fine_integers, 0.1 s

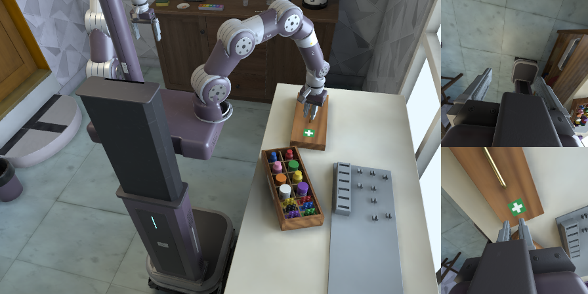R 320 -509 139, 0 1 -100, -28 -96 0, 20. L 493 244 338, 0 0 -100, 0 -100 0, 94. Base. Camera -760 -489 1045, 66 23 -72, 26 -96 -7
31978,-50942,13942,-31063,4369,88,1957,49270,24367,33759,-31405,3,20,9400,0,0,0

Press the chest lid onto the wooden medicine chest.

37222,-51280,13619,-31233,2461,-15,1957,49286,24371,33741,-31410,2,27,9400,-23,-5,0
